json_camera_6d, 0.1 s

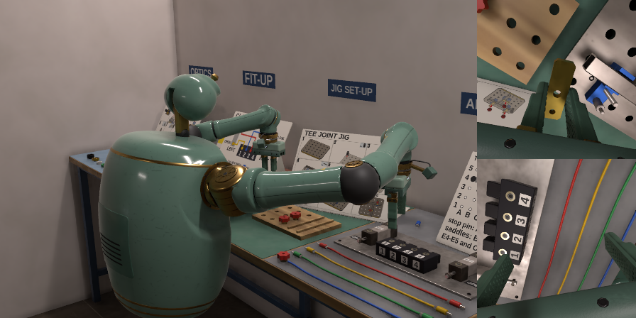R 419 152 1508, 4 97 24, -44 23 -87, 110. L 113 54 2074, 4 97 24, -83 -10 55, 22. Base. Camera 707, -4 -97 -25
{"right": {"position": [0.419, 0.152, 1.508], "rotation": [0.897, 0.071, -0.437, -0.441, 0.233, -0.867], "gripper": 0.110}, "left": {"position": [0.113, 0.054, 2.074], "rotation": [-0.557, 0.225, -0.799, -0.829, -0.099, 0.550], "gripper": 0.022}, "base": [0.000, 0.000, 0.000]}

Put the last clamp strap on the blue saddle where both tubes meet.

{"right": {"position": [0.419, 0.153, 1.508], "rotation": [0.897, 0.070, -0.437, -0.441, 0.233, -0.867], "gripper": 0.110}, "left": {"position": [0.069, 0.043, 2.117], "rotation": [-0.753, 0.185, -0.631, -0.657, -0.165, 0.736], "gripper": 0.000}, "base": [0.000, 0.000, 0.000]}
